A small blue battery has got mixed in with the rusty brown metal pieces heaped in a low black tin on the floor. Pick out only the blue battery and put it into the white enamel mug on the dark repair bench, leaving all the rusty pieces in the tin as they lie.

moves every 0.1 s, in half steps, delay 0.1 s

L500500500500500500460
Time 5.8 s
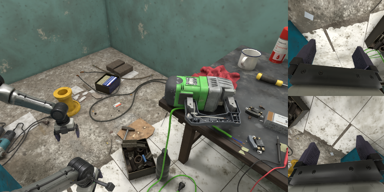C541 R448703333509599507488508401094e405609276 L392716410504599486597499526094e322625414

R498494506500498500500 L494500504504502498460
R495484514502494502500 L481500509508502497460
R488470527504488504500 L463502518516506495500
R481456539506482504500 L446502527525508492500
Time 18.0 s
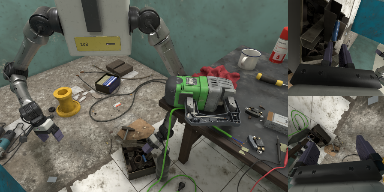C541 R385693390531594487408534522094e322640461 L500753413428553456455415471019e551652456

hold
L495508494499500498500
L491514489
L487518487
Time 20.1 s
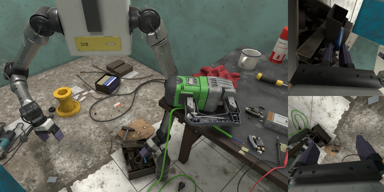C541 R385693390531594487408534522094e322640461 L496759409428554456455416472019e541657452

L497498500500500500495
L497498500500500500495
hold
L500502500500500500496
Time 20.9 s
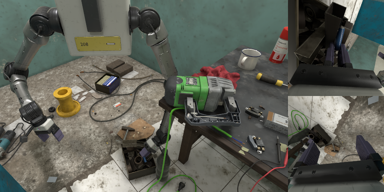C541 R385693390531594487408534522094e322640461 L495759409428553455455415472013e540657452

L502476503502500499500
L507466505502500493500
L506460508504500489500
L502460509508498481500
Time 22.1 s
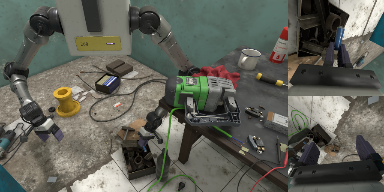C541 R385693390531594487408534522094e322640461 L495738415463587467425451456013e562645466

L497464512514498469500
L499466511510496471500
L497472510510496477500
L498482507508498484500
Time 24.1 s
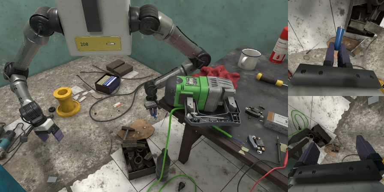C541 R385693390531594487408534522094e322640461 L515714459513597479405506471013e576629483

L570460605512522480500e540436515
L575456601515524483500
L575454599518524484500
L580450598520526487500
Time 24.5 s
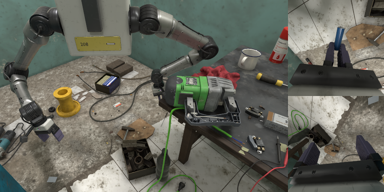C541 R385693390531594487408534522094e322640461 L530705481523596485403521489013e585615486

L580448592521528488500
L584442584523528490500
L586438580527528492500
L588432573528528493500
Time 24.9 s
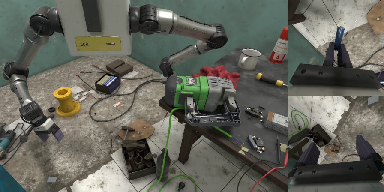C541 R385693390531594487408534522094e322640461 L547694501528596495405529513013e592598484

L589424565528530496500
L586418554527530499500
L587412549528530500500
L584406538527530502500
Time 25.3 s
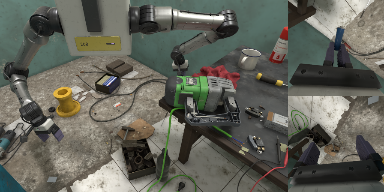C541 R385693390531594487408534522094e322640461 L566677514531595508411525539013e597579475

L582400530526530500500
L576396522524528501500
L572392517522528503500
L567388511521526501500
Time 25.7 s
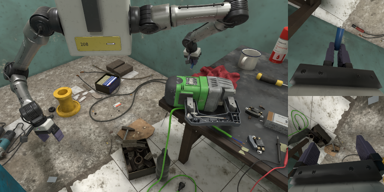C541 R385693390531594487408534522094e322640461 L583655520532593519422515561013e597560460

L565384508518526501500
L560382501514524499500
L556382499514524499500
L553380496513524497500
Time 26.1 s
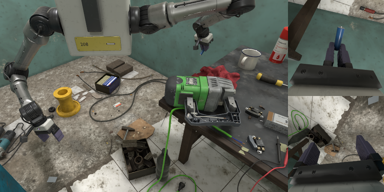C541 R385693390531594487408534522094e322640461 L598627521537590524437505577013e589542442

L549378494512522496500e466458448
L545378492509520495500
L539384492508520494500
L532400492505518493500
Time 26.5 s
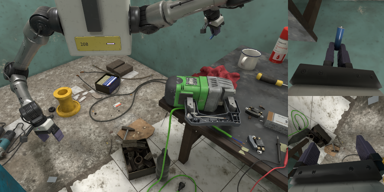C541 R385693390531594487408534522094e322640461 L606605520542587525448501585013e584535434

L523420494503514495500e482482481
L518444496503508498500
L512462496503506498500
L506482498
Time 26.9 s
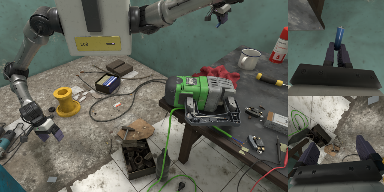C541 R385693390531594487408534522094e322640461 L611588519548585523456500590013e579530429

hold
hold
L500500500
hold
B499500496
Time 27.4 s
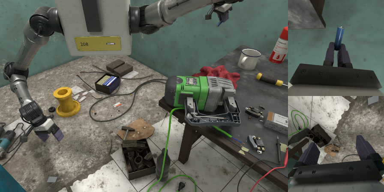C541 R385693390531594487408534522094e322640461 L611588519548585523457500590013e579529429

B498502485
B496505469
B493508453
B491510441
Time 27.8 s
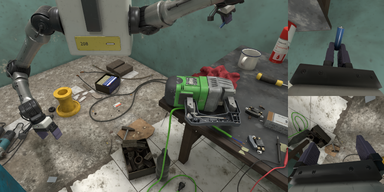C541 R381693395530594485410534528094e323640467 L615588509549585520462500593013e578529424

B489510433
B488510429
B488510430
B488508434
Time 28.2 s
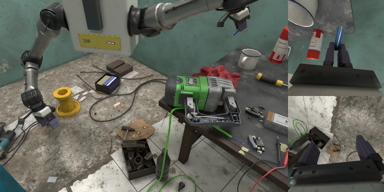C541 R371693414527594479417534545094e328640495 L623588480552585510481500598013e570529404

B489506443
B492505457
B495503472
B498501488
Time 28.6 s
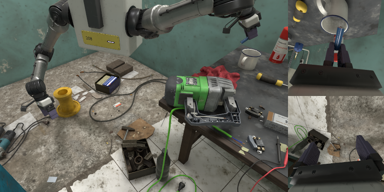C541 R366693431523594475425534557094e336640519 L625588457553585502497499600013e560529388

hold
hold
hold
hold
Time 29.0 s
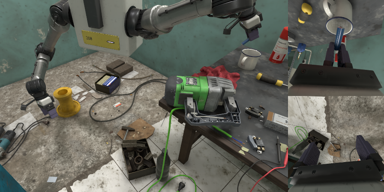C541 R365693431523594475426534558094e338640522 L624588455553585501498500600013e558529387

hold
hold
L500500500
hold
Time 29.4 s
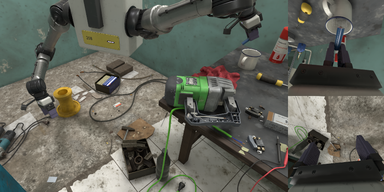C541 R366693431523594475426534558094e338640522 L625588455553585501498500600013e558529387

hold
hold
L512502502
L527506505
L539518507
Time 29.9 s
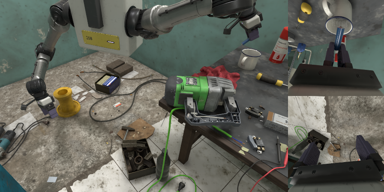C541 R366693431523594475426534558094e338640522 L625588455553585501498500600013e559529387

L543530509
L531542505
L517550502
L504554500
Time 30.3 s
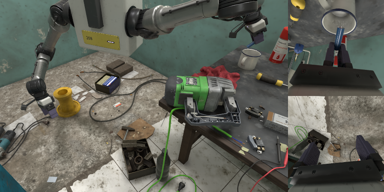C541 R366693431523594475426534558094e338640522 L633594457553585501498500600013e565533391

L500556500
L500554500e516522504
L500548500
L499538502
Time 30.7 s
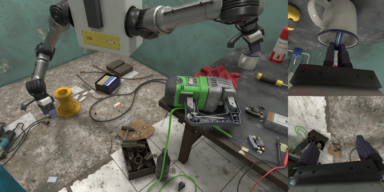C541 R365693431523594475426534558094e338640522 L634606457553585501498500600013e568536392

L498530499
L498522499
L500520500
hold
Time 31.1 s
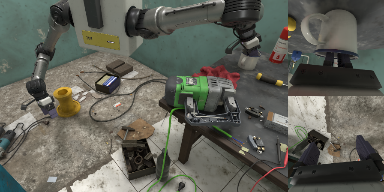C541 R366693431523594475426534558094e338640522 L634612457553585501498500600013e570538393

L500504500
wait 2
L500500500500500500514
L500500500500500500505
hold
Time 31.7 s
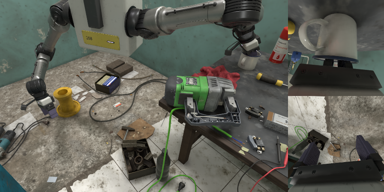C541 R366693431523594475426534558094e338640522 L634614457553585501498500600013e571539393

hold
hold
hold
hold
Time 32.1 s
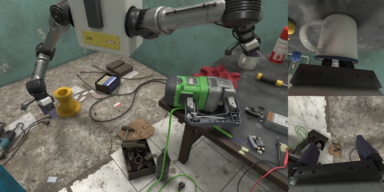C541 R366693431523594475426534558094e338640522 L634614457553585501498500600018e571539393

hold
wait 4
L500490500
L500476500
L500458500
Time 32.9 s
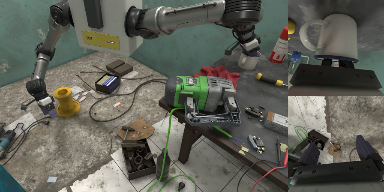C541 R366693431523594475426534558094e338640522 L634613457553585501498500600018e571539393

L500442500e484486492
L500440500
L500452500
L502472501
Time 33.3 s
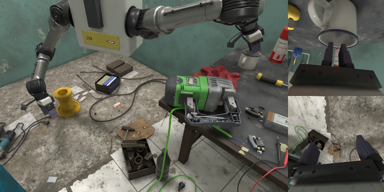C541 R366693431523594475426534558094e338640522 L634602457553585501498500600018e568535392

L502488501
hold
hold
hold
hold
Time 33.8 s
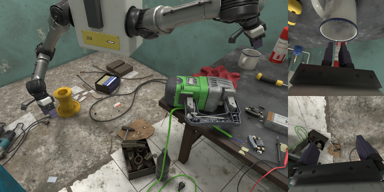C541 R366693431523594475426534558094e338640522 L634599457553585501498500600018e567534391

hold
L503500499
hold
L500500500
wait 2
L491488500500500500540
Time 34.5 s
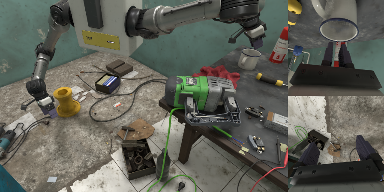C541 R366693431523594475426534558094e338640522 L634599457553585501498500600018e567534391

L482476500500500500540
L469458500500500500540
L458444499500500500540e468480483
L454438498500500500539e463478481
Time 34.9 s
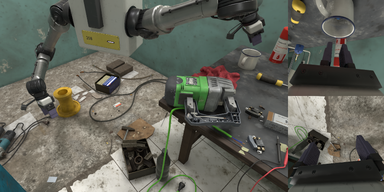C541 R366693431523594475426534558094e338640522 L629592457553585501498500600025e564532390

L458442499e465480484
L467454499
L479470501
L491486500
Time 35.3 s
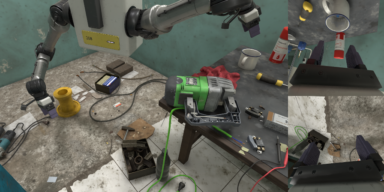C541 R366693431523594475426534558094e338640522 L621581456554584501498500600060e556527387

hold
L500500500
hold
hold
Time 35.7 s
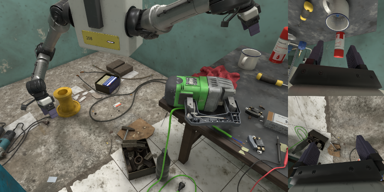C541 R366693431523594475426534558094e338640522 L620580456553585501498500600060e555527386

hold
hold
hold
hold
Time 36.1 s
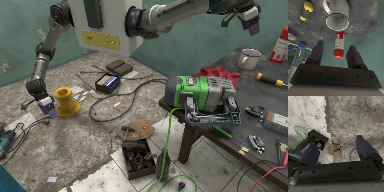C541 R366693431523594475426534558094e338640522 L620580456553585501498500600060e555527386

done
